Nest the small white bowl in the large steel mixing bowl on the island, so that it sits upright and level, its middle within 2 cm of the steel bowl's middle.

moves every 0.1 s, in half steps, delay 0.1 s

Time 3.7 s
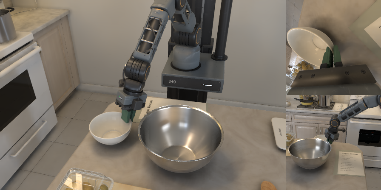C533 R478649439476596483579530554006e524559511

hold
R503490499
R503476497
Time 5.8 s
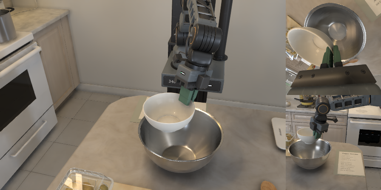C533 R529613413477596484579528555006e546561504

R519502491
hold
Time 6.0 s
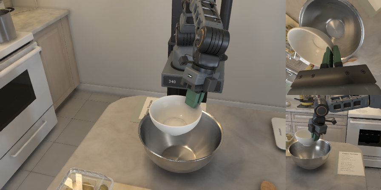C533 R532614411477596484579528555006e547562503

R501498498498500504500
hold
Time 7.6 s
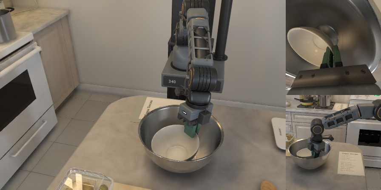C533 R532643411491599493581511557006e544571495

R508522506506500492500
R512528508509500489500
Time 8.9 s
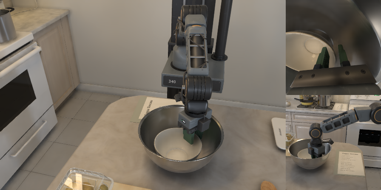C533 R534649413500600500582500557028e543575493

R502450501500500500540
R501434503500500500540
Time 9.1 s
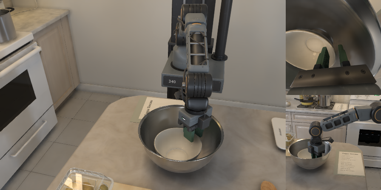C533 R534644413500600500582500557028e543573494

R500418504500500500540
R500410509500500500540
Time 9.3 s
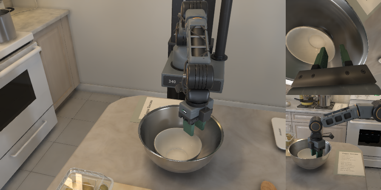C533 R534635414500600500582500557045e543571496

R502410519500500500540
R503418528500500500540
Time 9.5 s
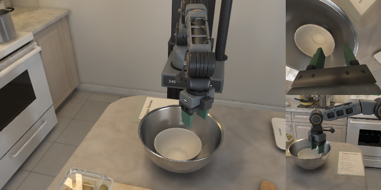C533 R534626415500600500582500557063e543567498

R504436535
R503456537
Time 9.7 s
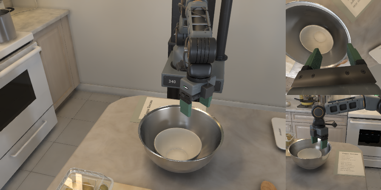C533 R535618419500600499582501557081e544562502

R503472532
R501482522
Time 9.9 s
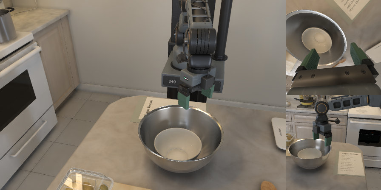C533 R535615423500600500582501557094e544559506

R499492511
hold
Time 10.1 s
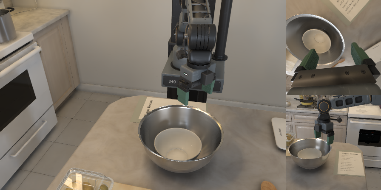C533 R535614424500600500582500557094e544557507

R500500500
hold
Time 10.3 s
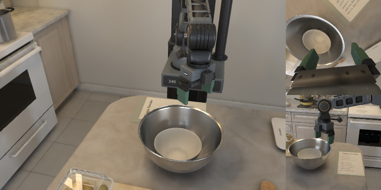C533 R535614424500600500582500557094e544557507

hold
hold
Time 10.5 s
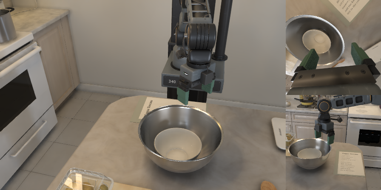C533 R535614424500600500582500557094e544557507

hold
hold
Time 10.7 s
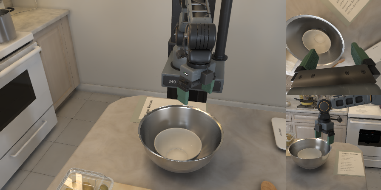C533 R535614424500600500582500557094e544557507

hold
hold
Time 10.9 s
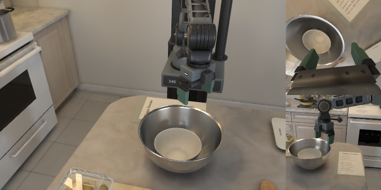C533 R535614424500600500582500557094e544557507

done
